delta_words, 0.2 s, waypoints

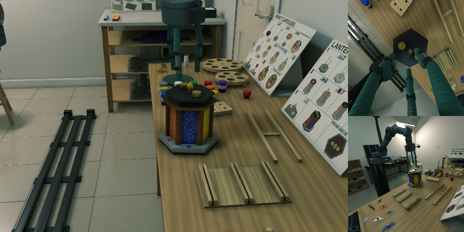R 27 303 935, 6 99 12, 97 -8 21, 64. Base. Camera 1360, 0 43 90, 100 0 0

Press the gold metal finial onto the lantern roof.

R left 39 up 18 near 3 tipleft 1 B500500500
